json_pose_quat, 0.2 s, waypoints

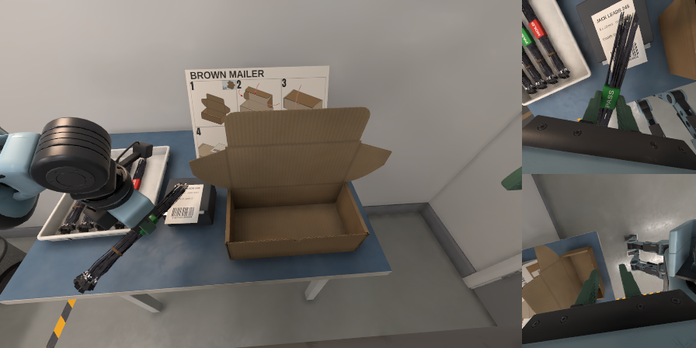R 284 -259 373, 0 0 -100, -100 0 0, 36. L 421 218 138, 11 5 -99, -57 -81 -10, 27. Base. Camera 193 -5 527, 66 -4 -75, -6 -100 0
{"right": {"position": [0.284, -0.259, 0.373], "rotation": [0.002, 0.707, -0.707, -0.001], "gripper": 0.036}, "left": {"position": [0.421, 0.218, 0.138], "rotation": [0.040, -0.951, 0.302, -0.046], "gripper": 0.027}, "base": [0.000, 0.000, 0.000]}

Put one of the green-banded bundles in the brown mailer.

{"left": {"position": [0.403, 0.171, 0.146], "rotation": [0.046, -0.928, 0.367, -0.050], "gripper": 0.000}}
